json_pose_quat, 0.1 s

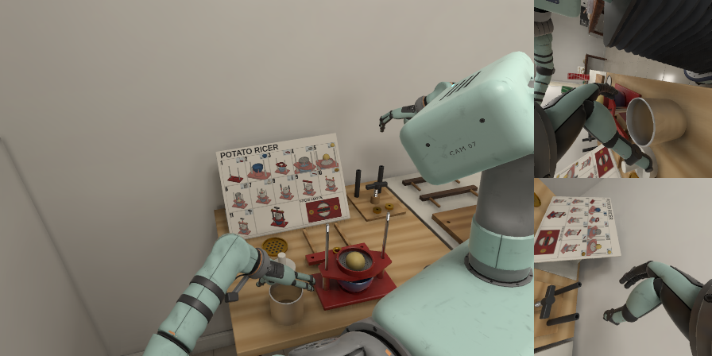R 591 -508 286, 38 -12 -92, 80 54 26, 53, tips 12 6 105, 18 72 106, 4 72 105. L 406 63 106, 34 -30 -89, 65 76 -1, 81, tips 13 23 96, 18 -102 96, 3 -103 97. Base. Camera -83 376 745, 75 -44 -50, -54 -84 -7
{"right": {"position": [0.591, -0.508, 0.286], "rotation": [0.201, 0.479, 0.854, 0.042], "gripper": 0.053, "thumb": [0.012, 0.006, 0.105], "index": [0.018, 0.072, 0.106], "middle": [0.004, 0.072, 0.105]}, "left": {"position": [0.406, 0.063, 0.106], "rotation": [0.215, 0.337, 0.913, -0.084], "gripper": 0.081, "thumb": [0.013, 0.023, 0.096], "index": [0.018, -0.102, 0.096], "middle": [0.003, -0.103, 0.097]}, "base": [0.000, 0.000, 0.000]}

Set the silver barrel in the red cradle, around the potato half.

{"right": {"position": [0.598, -0.519, 0.273], "rotation": [0.221, 0.530, 0.818, 0.025]}, "left": {"thumb": [0.012, 0.024, 0.095], "index": [0.018, -0.102, 0.095], "middle": [0.003, -0.103, 0.096]}}
